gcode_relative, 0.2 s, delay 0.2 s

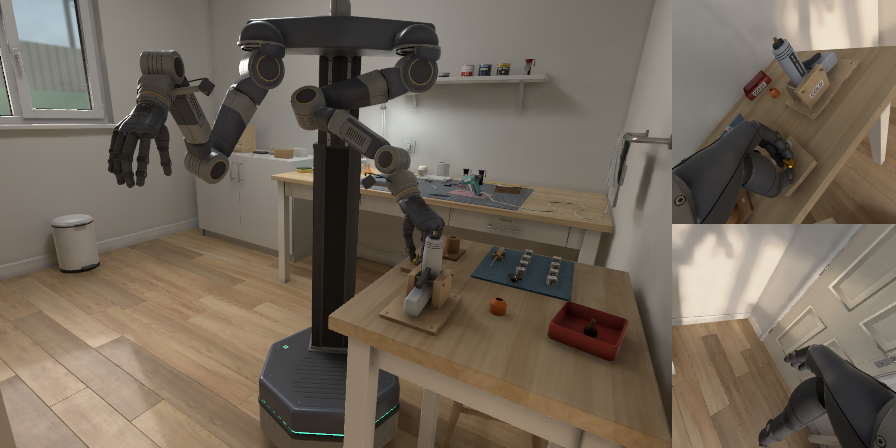R 472 -339 212, 0 0 -100, 100 0 0, 96, tips 15 -12 123, 21 106 124, 4 106 125, -13 107 122, -28 104 102. L 382 205 27, 0 0 -100, -77 -64 0, 8, tips 15 -35 123, 24 -61 125, 5 -56 124, -10 -40 63, -21 -40 57. Base. Camera 1178 45 335, -96 -3 -28, -4 100 3

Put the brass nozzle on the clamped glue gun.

T2 G91 G1 X0.1 Y-0.1 Z4.9 A0.1 B0.0 C0.5 S0.0
T2 M100 (ring) 0.1 0.0 -2.6
T2 M100 (little) -0.9 -0.3 -1.0
